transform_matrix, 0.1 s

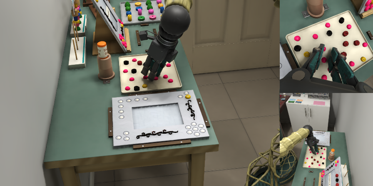R 618 -2 851, 38 -19 -91, -44 -90 0, 23. Camera 409 1018 1510, 20 -79 -58, -98 -20 -6
matrix: 0.813 -0.444 0.376 0.618 -0.401 -0.896 -0.191 -0.002 0.422 0.005 -0.907 0.851; gripper: 0.023

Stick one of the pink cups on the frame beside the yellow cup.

matrix: 0.814 -0.443 0.375 0.618 -0.399 -0.896 -0.192 -0.001 0.421 0.006 -0.907 0.850; gripper: 0.013
